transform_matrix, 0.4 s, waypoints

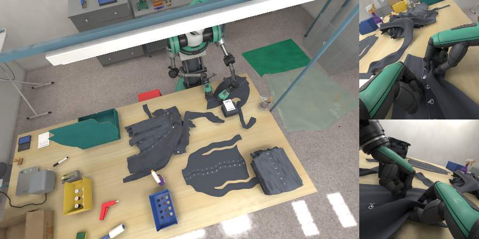R 556 55 21, 46 28 -84, 88 -29 38, 0, tips 16 41 122, 16 58 125, 6 45 63, -10 43 56, -22 42 51. L 590 104 15, -25 -17 -95, -47 88 -3, 0, tips 21 -44 80, 17 -48 124, 6 -43 75, -10 -40 66, -22 -39 60. Base. Camera 1425 -381 1450, -44 3 -90, 24 97 -8
right matrix: 0.136 0.879 0.456 0.556 0.915 -0.288 0.283 0.055 0.380 0.379 -0.844 0.021; gripper: 0.000; thumb: 0.016 0.041 0.122; index: 0.016 0.058 0.125; middle: 0.006 0.045 0.063; ring: -0.010 0.043 0.056; little: -0.022 0.042 0.051
left matrix: -0.843 -0.474 -0.253 0.590 -0.445 0.880 -0.166 0.104 0.301 -0.027 -0.953 0.015; gripper: 0.000; thumb: 0.021 -0.044 0.080; index: 0.017 -0.048 0.124; middle: 0.006 -0.043 0.075; ring: -0.010 -0.040 0.066; little: -0.022 -0.039 0.060
base: 0.000 0.000 0.000

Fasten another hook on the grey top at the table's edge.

right matrix: 0.111 0.892 0.439 0.554 0.917 -0.262 0.300 0.054 0.382 0.369 -0.847 0.019; thumb: 0.020 0.075 0.104; index: 0.023 0.022 0.104; ring: -0.010 0.043 0.055
left matrix: -0.843 -0.474 -0.256 0.589 -0.446 0.880 -0.162 0.103 0.302 -0.023 -0.953 0.010; thumb: 0.021 -0.045 0.081; index: 0.015 -0.058 0.126; ring: -0.010 -0.040 0.067
